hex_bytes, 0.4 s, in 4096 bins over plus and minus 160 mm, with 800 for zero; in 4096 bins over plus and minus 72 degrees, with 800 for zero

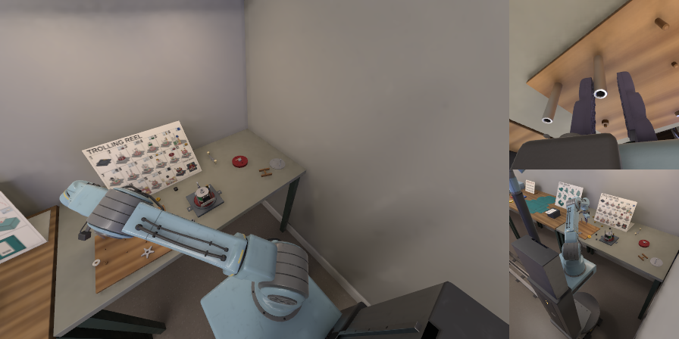R -577 651 347, 0 100 0, 98 0 18, 22. Base. Camera 1511, 0 70 71, 100 0 0

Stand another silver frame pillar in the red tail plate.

800800800800800800FFF800800800
